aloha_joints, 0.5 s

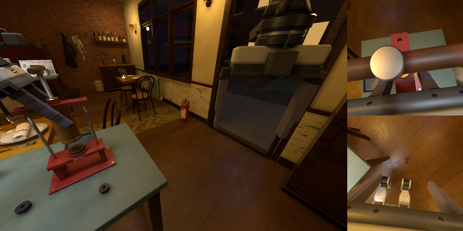R joints 140 16 -111 76 -43 98 -126, 435 -74 243, 0 0 -100, 0 -100 0, 128. L joints 30 126 -17 101 142 -78 141, 367 444 215, 37 -29 -88, -60 -80 1, 53. Torso joints 196. Base. Head 17 27. Camera 158 28 395, 85 26 -46, 29 -96 0
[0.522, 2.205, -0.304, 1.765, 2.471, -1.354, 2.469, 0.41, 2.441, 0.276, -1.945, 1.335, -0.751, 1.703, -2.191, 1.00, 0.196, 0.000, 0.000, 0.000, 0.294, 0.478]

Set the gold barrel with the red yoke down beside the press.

[0.198, 2.171, -0.089, 1.480, 2.490, -1.393, 2.369, 0.33, 2.443, 0.282, -1.945, 1.341, -0.751, 1.701, -2.190, 1.00, 0.196, 0.000, 0.000, 0.000, 0.294, 0.478]
